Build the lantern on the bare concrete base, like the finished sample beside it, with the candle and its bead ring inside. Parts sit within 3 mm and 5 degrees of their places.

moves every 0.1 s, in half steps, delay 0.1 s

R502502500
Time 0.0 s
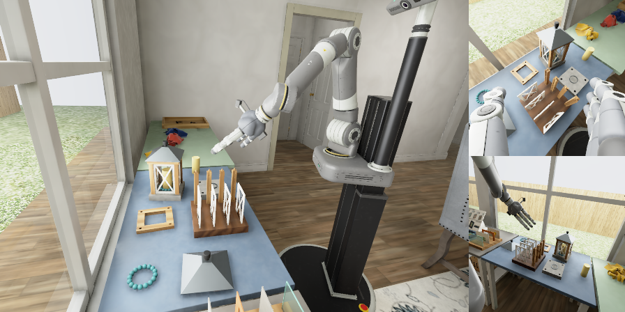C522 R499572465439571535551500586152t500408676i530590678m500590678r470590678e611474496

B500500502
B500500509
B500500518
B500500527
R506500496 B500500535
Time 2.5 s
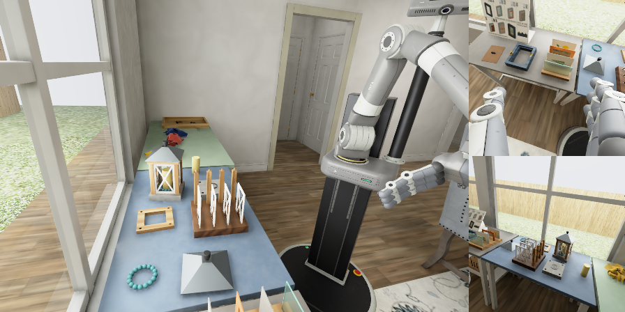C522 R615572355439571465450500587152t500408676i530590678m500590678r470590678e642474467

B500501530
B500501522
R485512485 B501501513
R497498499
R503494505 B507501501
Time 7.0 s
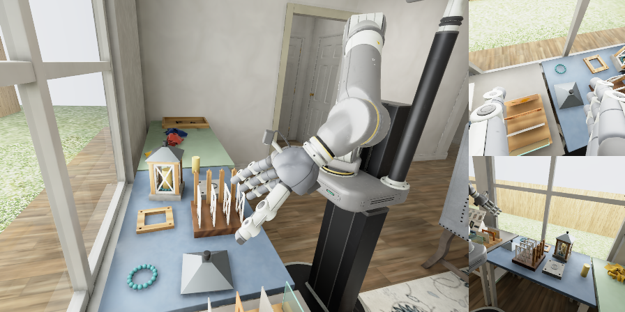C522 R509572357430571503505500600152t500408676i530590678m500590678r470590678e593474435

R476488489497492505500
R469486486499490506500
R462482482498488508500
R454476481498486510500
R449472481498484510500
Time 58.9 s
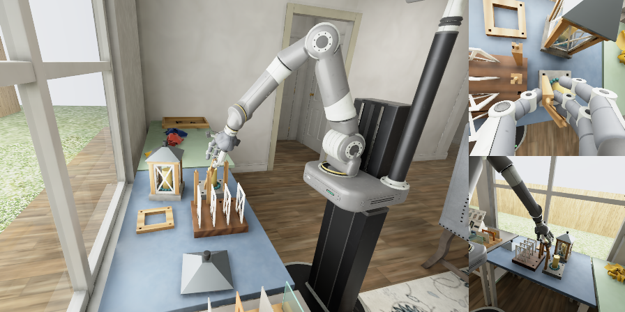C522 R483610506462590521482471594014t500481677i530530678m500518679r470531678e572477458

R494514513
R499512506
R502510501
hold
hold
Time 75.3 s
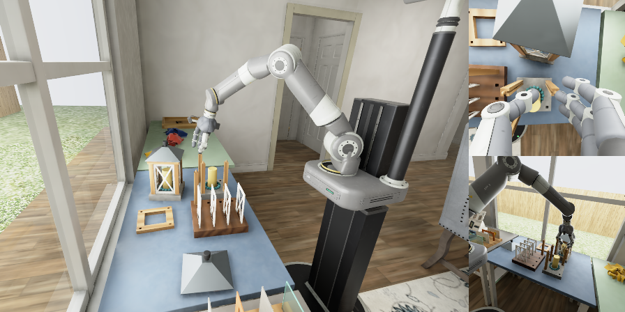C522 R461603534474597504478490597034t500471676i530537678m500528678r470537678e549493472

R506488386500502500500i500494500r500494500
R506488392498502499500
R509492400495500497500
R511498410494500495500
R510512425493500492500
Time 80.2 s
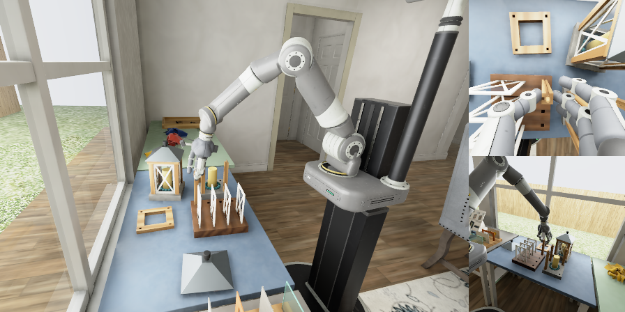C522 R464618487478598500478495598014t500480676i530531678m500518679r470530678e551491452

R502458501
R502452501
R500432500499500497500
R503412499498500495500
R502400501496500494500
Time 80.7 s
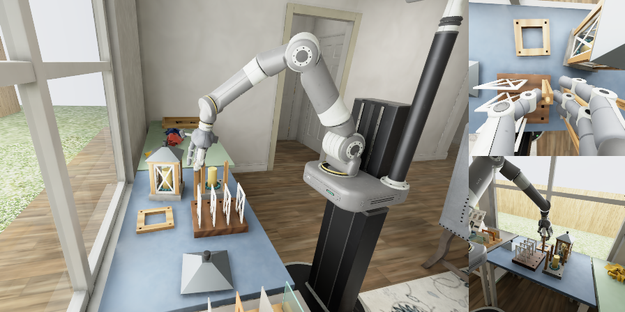C522 R463605487479598500478495598014t500480676i530531678m500518679r470530678e557486452

R502398501497500492500
R502398510495500491500
R504400520495498491500
R510414544495498491500
R516434569495498491500
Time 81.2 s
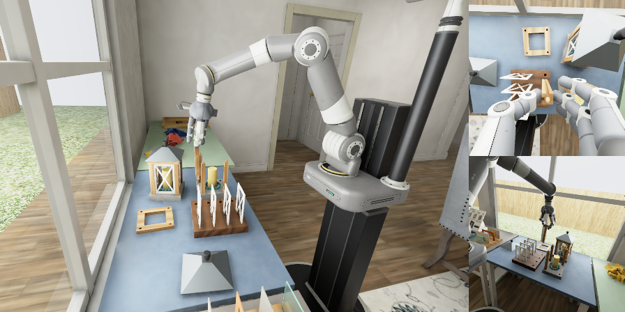C522 R464577489485599497478500598014t500480676i530531678m500518679r470530678e563482454

R520466591495500491500
R521494602495500491500
R521512602493498490500
R523518603493498490500
R523522603495500491500
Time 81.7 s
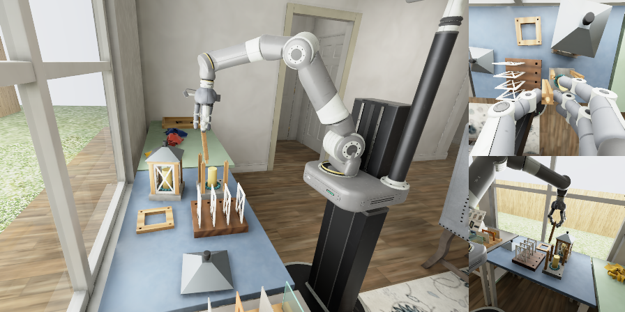C522 R469568513494599492477507597014t500480676i530531678m500518679r470530678e556486465

R522522600497500492500
R523526599497500492500
R524532597494500493500
R521548589494498493500
R517564578496498494500
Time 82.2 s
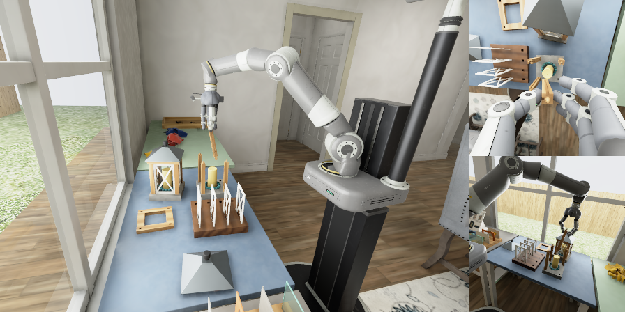C522 R474575541502599487477514596014t500480676i530531678m500518679r470530678e546498483

R513582559499500493500
R510592535498500495500
R505594513498500495500
R503588497500500496500
R501570487501500498500
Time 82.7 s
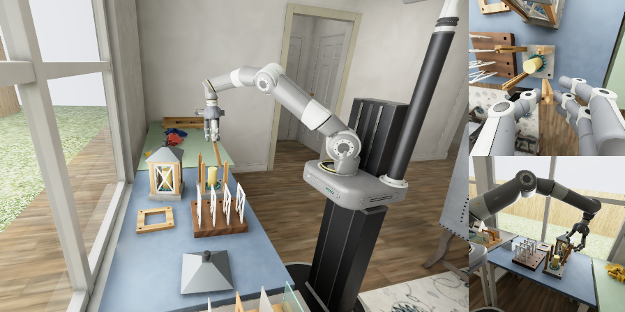C522 R477598557509598482478519596014t500480676i530531678m500518679r470530678e538512495

R502550490501500498500
R503534497
R503524499
R504516502
R505512503
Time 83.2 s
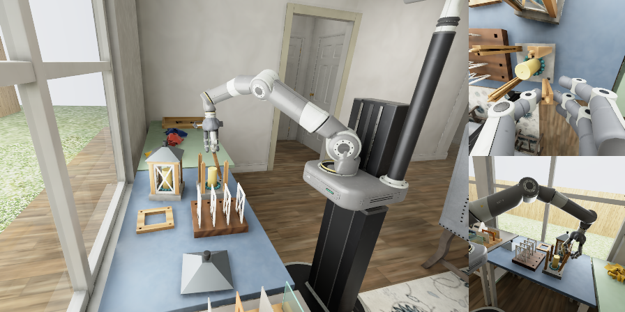C522 R477612555511598482478520596014t500480676i530531678m500518679r470530678e535517496

hold
hold
hold
hold
hold
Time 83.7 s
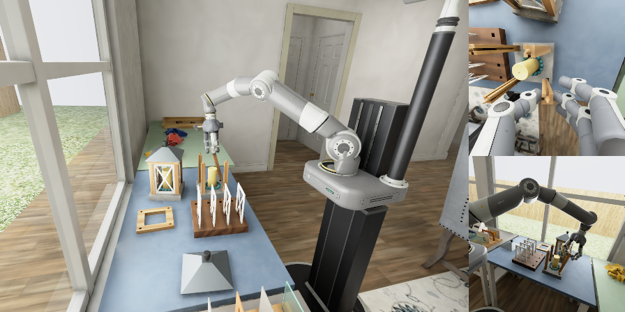C522 R477613556511598482478520596014t500480676i530531678m500518679r470530678e534518496

hold
hold
R503502495
hold
hold
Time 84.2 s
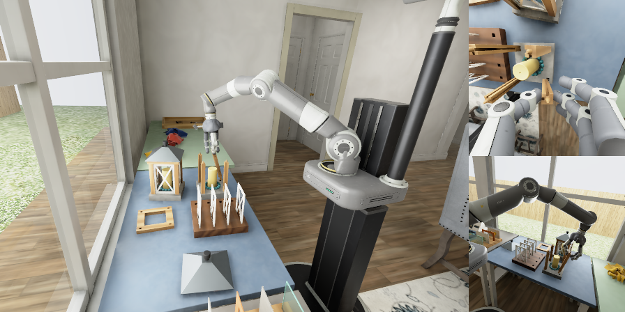C522 R477613556511598482478520596014t500480676i530531678m500518679r470530678e535517495

hold
hold
R503500497
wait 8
R501500498497496497500
R500502500494494495500
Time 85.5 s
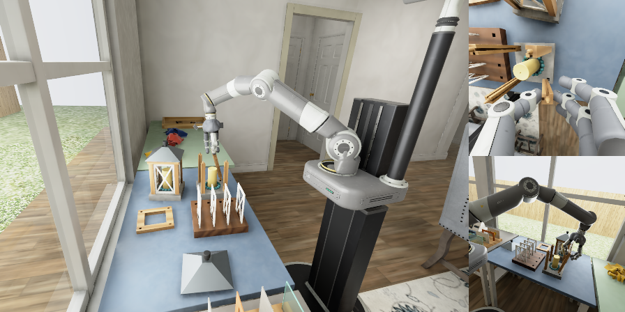C522 R477613556511598482478520596014t500480676i530531678m500518679r470530678e535517495

R498506508
R500508515
R501508512
R501508503
R502508496
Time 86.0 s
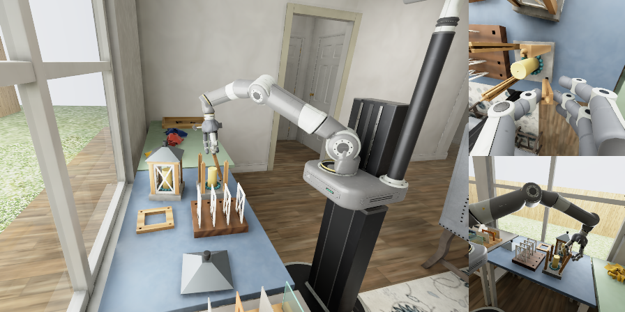C522 R477615558514597480476523594014t500480676i530531678m500518679r470530678e533523500

R504508495
R503506499
R497504501
R495502502
R493502501
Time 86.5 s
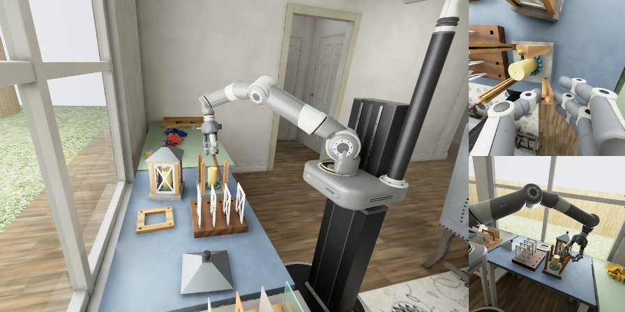C522 R476616558514597480476523594014t500480676i530531678m500518679r470530678e533524500

R490502502
R493502501502500501500
R507500494506500507500
R523494484509500515500
R534490478510500520500e524430458
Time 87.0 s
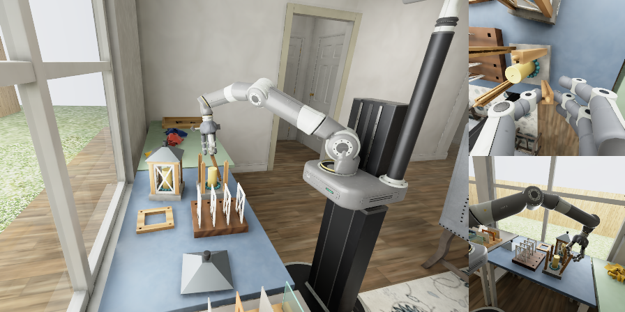C522 R474617559512597481476521595014t500480676i530531678m500518679r470530678e533524500

R540492475514500522500
R541496473516500523500
R546498473515500525500
R549500474514500526500
R542506480512500521500
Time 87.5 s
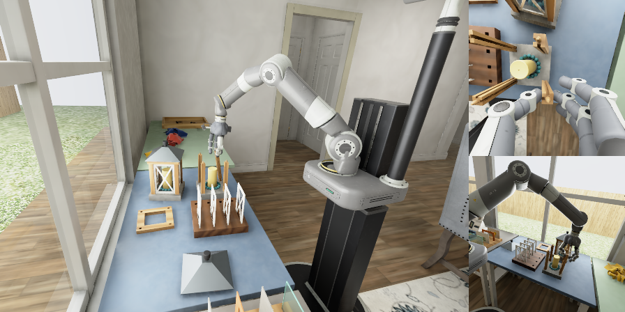C522 R484615553491599493473504596014t500480676i530531678m500518679r470530678e544500486

R527510490
R512512499
R505514503
R505512504
R505510504
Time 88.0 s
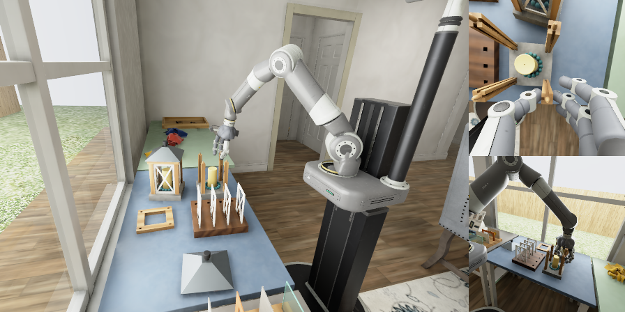C522 R489617550481598499473496596014t500480677i530531678m500518679r470530678e551494484

hold
hold
hold
hold
Rt500501500m500499500
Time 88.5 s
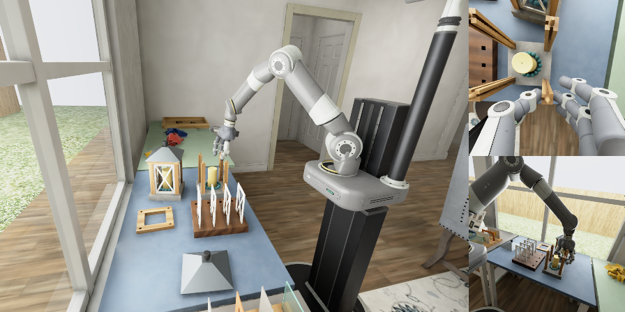C522 R490618551481598498473496596014t500480677i530531678m500518678r470530678e550494484

R503496495t500501500m500499500
R503478495t500499500i500502500m500501500r500502500
R503456495502498501500t500497500i500503500m500501500r500503500
R503438495506494501500t500496499i500505500m500503499r500505500
R505432489510490502500t500489499i500507500m500510499r500507500
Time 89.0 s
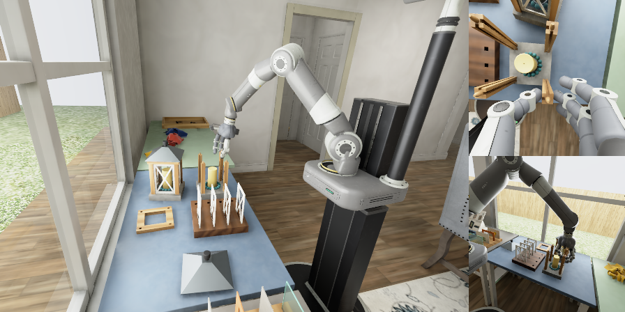C522 R490614551481598499472496596018t500479677i530532678m500520679r470532678e552492482

R510436469514482502500t500489499i500505500m500511499r500505500
R516444450519474502500i500501500m500508500r500501500
R519468434519470502500t500496500i500497500r500497500
R522494424517468501500i500494500r500495500
R521508426515466500500i500494500r500494500
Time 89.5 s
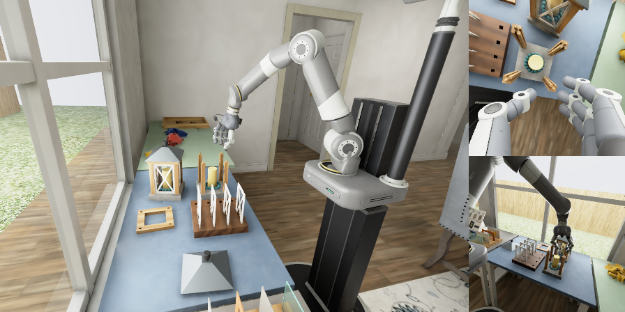C522 R492598541478597509455482587040t500467676i530537678m500530678r470537678e567480471

R522512433513466501500
R524514438509466500500
R526514444507466499500
R523514445506464496500
R521512439506464496500
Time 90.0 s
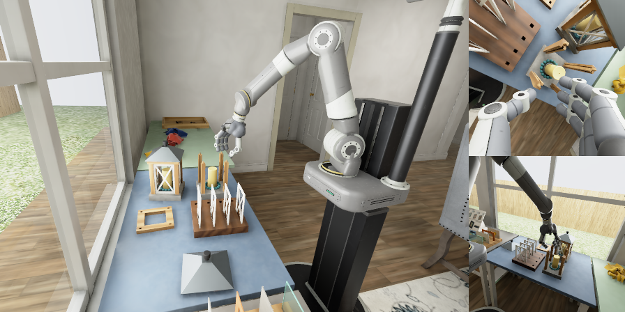C522 R498601522473596512429472565040t500467676i530531678m500531678r470531678e580474466

R520512432506464496500
R520510432504464495500
R521510435504464495500
R522512438503464495500
R521512439501466494500
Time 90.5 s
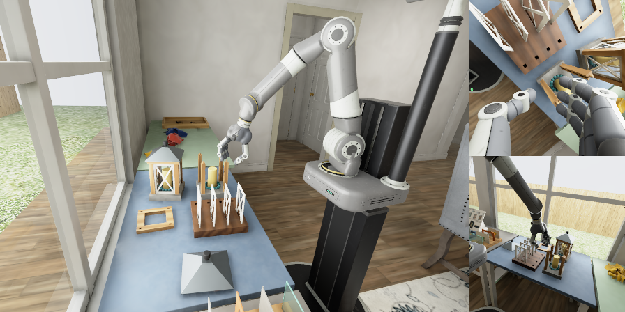C522 R503604504473596509410472535040t500467676i530531678m500531678r470531678e588472465

R520514437502466492500
R520514432502466490500
R520512432501466487500
R520514432500466485500
R520516432499468482500
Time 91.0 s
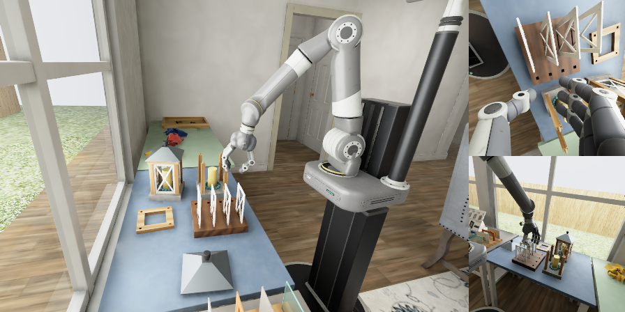C522 R508608486480598503402480502040t500467676i530531678m500531678r470531678e591471463

R519516430498472479500
R519518434498476481500
R517520448499484488500
R511518466499492493500
R508512484
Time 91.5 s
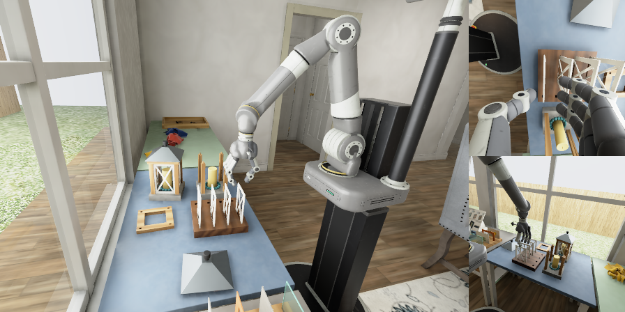C522 R513613468495600500403495478040t500467676i530531678m500531678r470531678e586472459

hold
hold
hold
hold
hold
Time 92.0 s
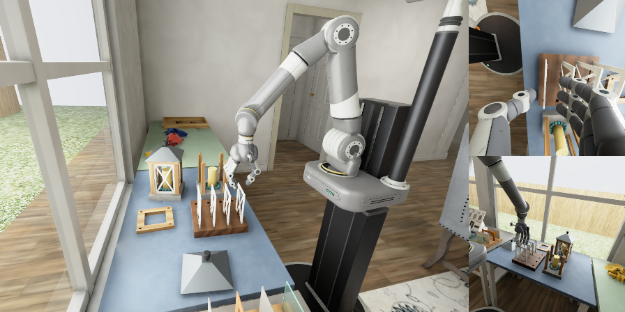C522 R514614466497600499403497477040t500467676i530531678m500531678r470531678e585473458

hold
R501502503
hold
hold
hold
R504516500501500503500t500505500i500496500m500495500r500496500
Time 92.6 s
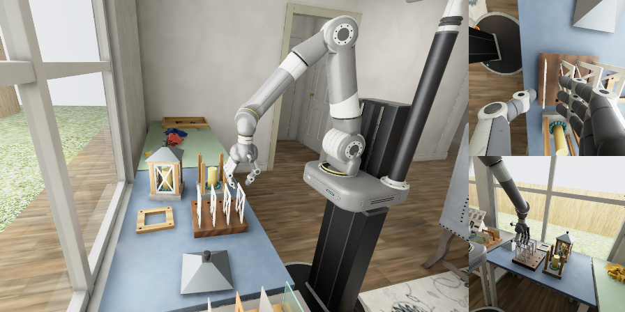C522 R514614467497600499403497477040t500467676i530531678m500531678r470531678e584473458

R509532500i500495500m500494500
R507538499499500502500t500505500i500495500r500495500
R504532500499500502500t500505500i500495500m500495500r500495500
R504518502i500496500r500496500
R504506500t500507498i500497499m500496499r500497499
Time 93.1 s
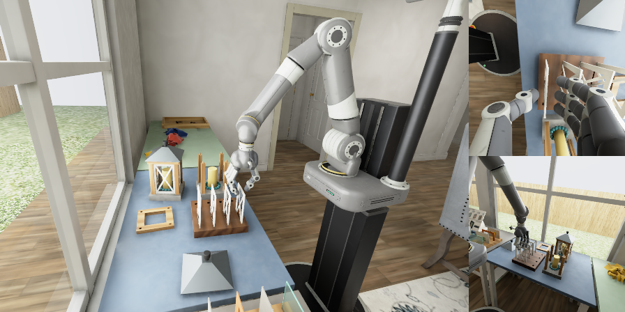C522 R514622467496600499403496477027t500473676i530525678m500524678r470525678e580474458

Rt500501500i500498500m500499500r500498500
Ri500499500
Rt500510501i500493502m500492501r500492502
Rt500513499i500492501
Ri500491500m500491500r500491500
Ri500492499m500493499r500492499
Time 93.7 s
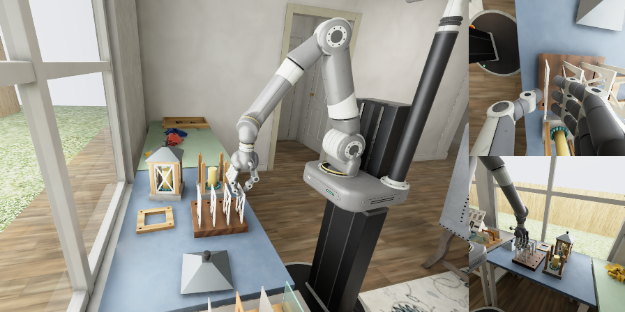C522 R515622467495600499403495477012t500482676i530518679m500517679r470518679e579474458

Rr500495499
Rt500503500
Rt500504500i500497499m500496499r500497499
Rt500506499i500496498m500495498r500496498
R502502501t500507498i500494498m500494498r500494498
Rt500509497i500493498m500493497r500494498
Rt500509496m500492497r500493498
Rt500510495i500493497r500493497
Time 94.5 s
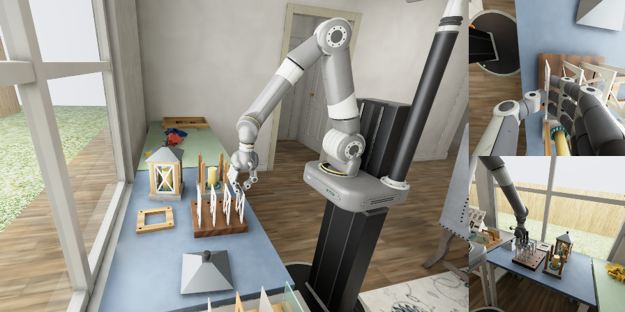C522 R515622467495600499403495477000t500488676i530511678m500511678r470511678e579474458

hold
R502498501
R503484499
R503470499
R503462499
R502458501499500502500
R499444506499500506500
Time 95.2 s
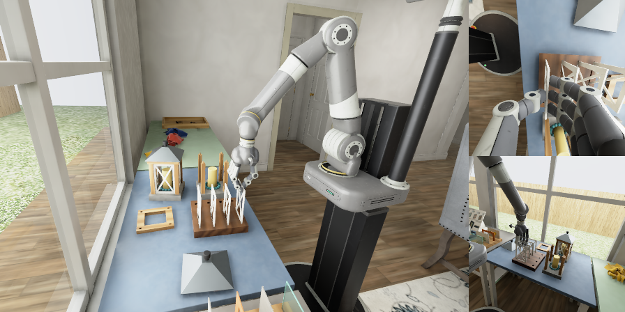C522 R515616467495600499403495477000t500488676i530511678m500510678r470510678e584473459

R498430519499500511500
R490426541497500516500
R480432563495498520500
R472446580494498522500
R471458588496500522500
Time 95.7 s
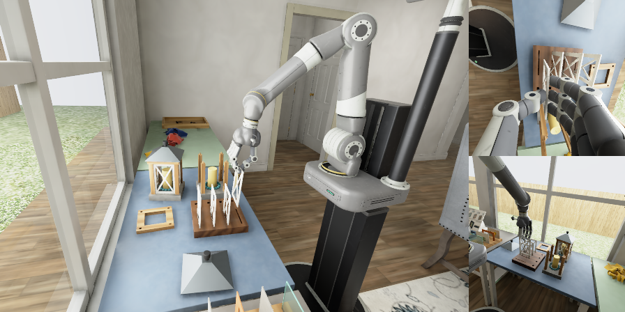C522 R511598475483598496404482477000t500488675i530511678m500510678r470510678e602469463

R475460592497500525500
R481460595496500527500
R493460596496500527500
R504460597496500527500
R515460595496498529500
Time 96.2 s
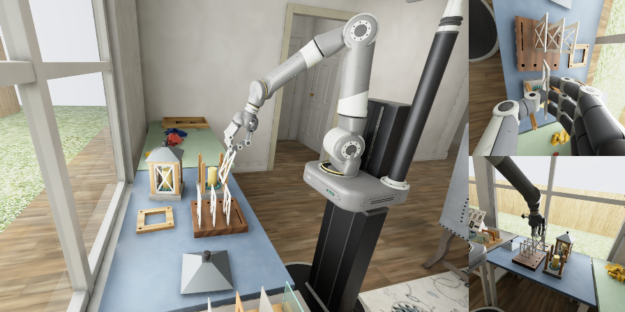C522 R504586501460591492411459478000t500488675i530511678m500510678r470510678e606469466

R527460594496498527500
R538462590497500525500
R544466586495500524500
R549474584497498521500
R546486581499498517500
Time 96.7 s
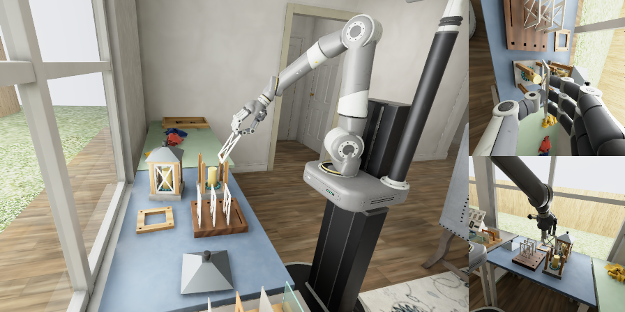C522 R511574526439578488424438480000t500488675i530511678m500510678r470510678e608469469

R535504562498500514500
R525520540498500510500
R515526520500500504500
R507522503
R503516493
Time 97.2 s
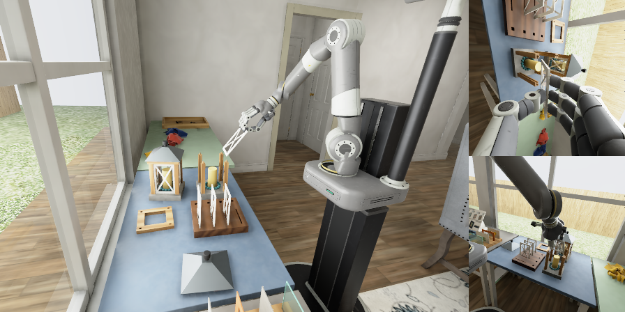C522 R519576542431571486432429481000t500488675i530511678m500510678r470510678e596471474

R502510490
hold
hold
hold
hold
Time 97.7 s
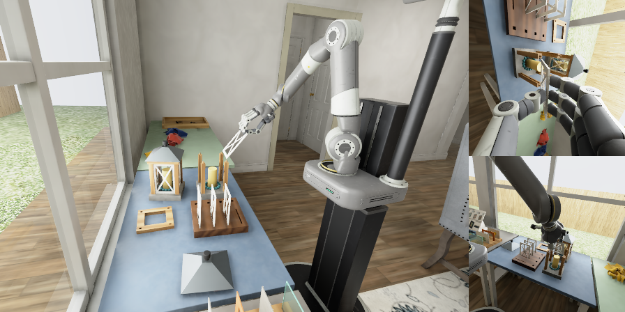C522 R520578542431571486432429481000t500488675i530511678m500510678r470511678e597471474

hold
hold
hold
hold
hold
